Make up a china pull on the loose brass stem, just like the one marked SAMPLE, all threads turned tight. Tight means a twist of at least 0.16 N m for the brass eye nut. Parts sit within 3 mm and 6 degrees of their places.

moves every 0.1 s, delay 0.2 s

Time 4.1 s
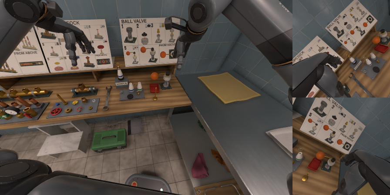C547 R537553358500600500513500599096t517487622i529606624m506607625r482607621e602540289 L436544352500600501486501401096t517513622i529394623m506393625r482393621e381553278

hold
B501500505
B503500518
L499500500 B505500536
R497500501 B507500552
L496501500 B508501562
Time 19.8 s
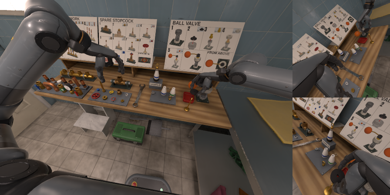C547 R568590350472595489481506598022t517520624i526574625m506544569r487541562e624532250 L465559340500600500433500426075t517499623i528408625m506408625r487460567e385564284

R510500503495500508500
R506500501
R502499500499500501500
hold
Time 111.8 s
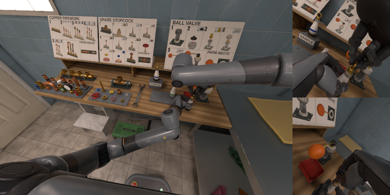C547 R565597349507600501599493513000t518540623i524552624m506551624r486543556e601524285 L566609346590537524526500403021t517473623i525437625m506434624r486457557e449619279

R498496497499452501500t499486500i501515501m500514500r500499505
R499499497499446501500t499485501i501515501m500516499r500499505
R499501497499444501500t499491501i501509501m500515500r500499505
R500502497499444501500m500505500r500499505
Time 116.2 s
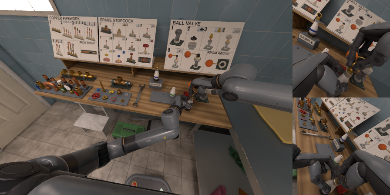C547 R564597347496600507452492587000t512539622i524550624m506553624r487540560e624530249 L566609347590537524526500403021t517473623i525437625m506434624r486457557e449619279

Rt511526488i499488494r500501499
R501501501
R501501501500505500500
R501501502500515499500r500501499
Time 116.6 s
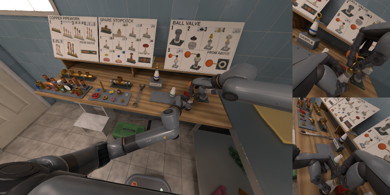C547 R564597347496600507452492587000t513539622i524551624m506553624r487541558e624530249 L566609347590537524526500403021t517473623i525437625m506434624r486457557e449619279

R501501502500522499500
R500501502500523500500
R500501502500518500500
R500501502500509500500t511526488m500485491r500501500
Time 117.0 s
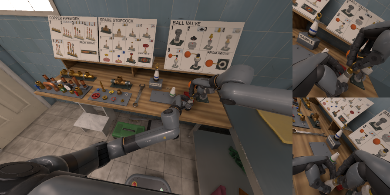C547 R564597347498600507473493596000t513539622i524551624m506553624r487542557e624531250 L566609347590537524526501403021t517473623i525437625m506434624r486457557e449619279

hold
hold
R501501502500511500500t512527487
R501501502500522500500
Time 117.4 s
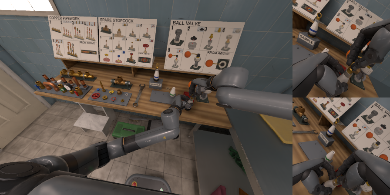C547 R564597348499600507485492599000t513539623i524551624m506553624r486543557e624532251 L566609347590537524526500403021t516473623i525437625m506434624r486457557e449619279

R500501502500523500500
R500501502500520500500
R501500502500512500500 Lt504474491m500515493
R501500502500505500500t513527487
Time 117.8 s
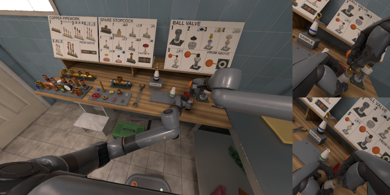C547 R564597348500600507512493599000t514539623i524551624m506554624r486543557e623533256 L566609347590537524526500403021t516473623i525437625m506434625r486457557e449619279

hold
hold
R501501501500511499500
R501500502500521499500e492498520
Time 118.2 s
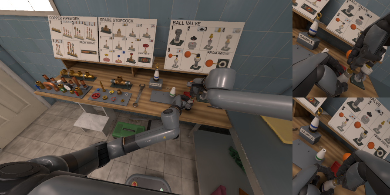C547 R564597348501600507519493598000t514538623i524551624m506553624r486543557e622533257 L566609347590537524525501403020t517472623i525437625m506434625r486457557e449619279

R500500502500523500500
R500500502500521500500
R501500501500513499500t514528487i499489495m500483490
Lt505475492i499517493m500517492
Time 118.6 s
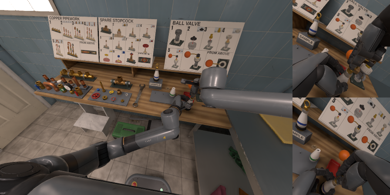C547 R564597348503600506545493589000t514537623i524550624m506555625r486543557e619533265 L566609346590537524525501403020t516472623i525437625m506433625r486457557e449619279

hold
hold
R501500501500512500500
R501500501500522500500
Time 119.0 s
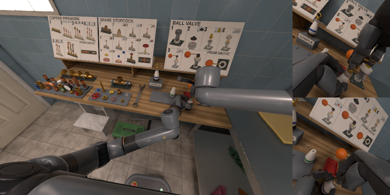C547 R564597349504600506551493586000t514537623i524550624m506555625r486543557e619533266 L566609346590537524525501403020t516472623i525437625m506433625r486457557e449619279

R501500502501524500500
R501500502501521499500t515529487i499491496m500481489e487498519
R501500501500513499500t515530486m500482489
Rm500481488
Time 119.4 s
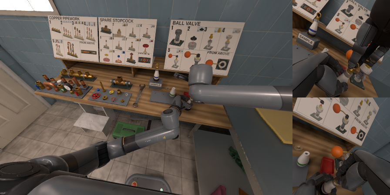C547 R564597349505600505573493568000t514537623i524549624m506555625r486543557e614533274 L566609346590537523525501403020t516472623i525437625m506433625r486457557e449619279

hold
hold
Rt512523491i499493497m500485492
Rt504508498i500498499m500495498
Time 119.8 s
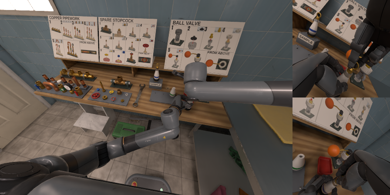C547 R564597349506600505577493563000t514537623i524549624m506556625r486543557e613533275 L566609347590537523525501403020t516472623i525437625m506433625r486457557e449618279

Rt500499500i500501500m500501500
Ri500502500m500501500
Rt502499499i500503500m500501499
Rt502499499i500503500m500501499
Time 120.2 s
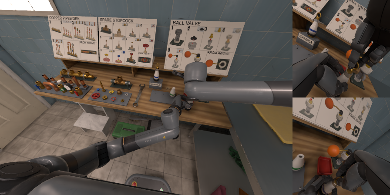C547 R564597349506600505578493563004t513534623i524550624m506558626r486543557e613533276 L566609347590537524525501403020t517472623i525437624m506434624r486457557e449618279

Rt502496500i501508501m500505499r500499501
Rt504490500i501514501m500511499r500499505
Rt504489500i501514501m500511499r500497507
Rt503493500m500506500r500498507
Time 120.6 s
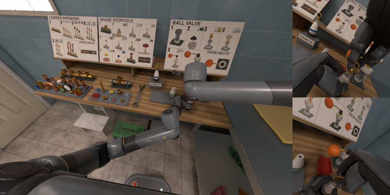C547 R564597349506600505578493562016t515529623i525559624m506564625r487542558e613533276 L566609347590537524526501403020t518473624i525438624m506435624r486457557e449619279

Rt500500501m500501500r500499505
Ri500502500
Rm500499500
Rr500500501
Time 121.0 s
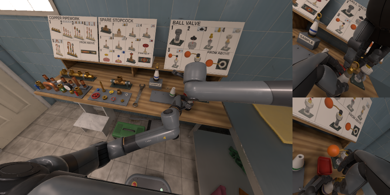C547 R564597349506600505578493562029t517523624i525568625m506569624r487540566e613533276 L566609347590537524526501403021t518474624i525438624m506435624r486457557e449619279

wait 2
R501501499499478501500t500507499i500495500m500496500
R501501498499458501500
R501500496500460501500t500506500i500495500m500496500 Lt503472491i499515495
R501500498500471501500t500504500i500495500m500496500
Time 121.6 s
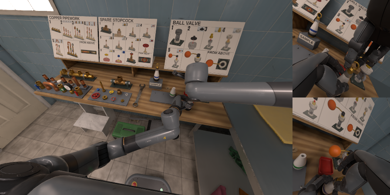C547 R565597349504600505562493578023t516528624i525566625m506567624r487540567e618533267 L566609346590537524526501403021t518474624i525438624m506436624r486457557e450619278

R500500500500484500500t500503500i500495500m500496500
R499501501t500504500i500495500m500495500
Rt500504500i499495500m500495500
Rt500504500i499495500m500495500
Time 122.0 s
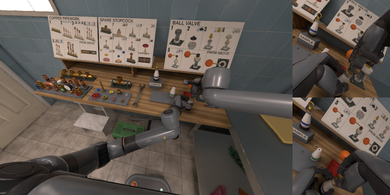C547 R564597348502600507530493595012t516533624i525560625m506562624r487540567e621533260 L566609347590537524526501403021t518474624i525438624m506436624r486457557e449619279

R501500500t500499500i499494500m500495500
R501500501500501500500t500499500i500495500m500495500
R500500501500506500500m500495500
R500500501500512500500t501507498i500496498m500499499e495497511
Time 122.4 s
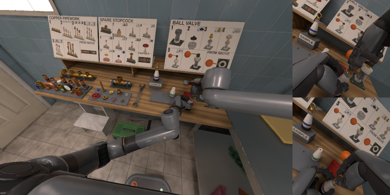C547 R564597348502600507531493595004t516535624i524554625m506556625r487540567e621533260 L566609347590537524526501403021t518474624i525438624m506436624r486457557e449619279

R500500501500519500500t502518494i499492496m500495496r500500498
R501500502500524500500t504526489i499488494m500490493r500500497 Lt502471490m500514493
R501499502501521499500t504526489i499488495m500488493
R500499501501515499500t507527488i499488494m500486492r500500497
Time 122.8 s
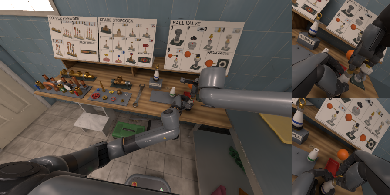C547 R564597348503600506551493586000t515536623i524551624m506555624r487540566e618533267 L566609347590537525526501403021t518474624i525438624m506435624r486457557e449619279

R500499501500509500500i499489495r500500497
Rm500485492r500500497
Rt510525490r500500497
hold
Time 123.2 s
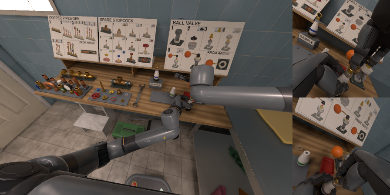C547 R565597349504600506567493574000t512539622i524548623m506555624r487540562e616534271 L566609346590537524526501403020t517473624i525438624m506435624r486457557e449619279

Rt511525489r500501497
hold
R500498500
Rt512525489r500501499
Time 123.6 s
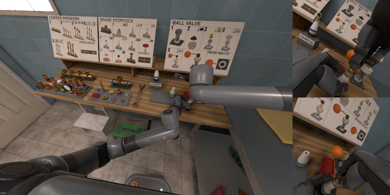C547 R565597349505600506566493574000t512539622i524549623m506555624r487541558e616534271 L566609346590537524526500403020t517473624i525438624m506435624r486457557e449619279

hold
hold
Rt506513496i500495498m500492496
Rt499500500i500499500m500499500
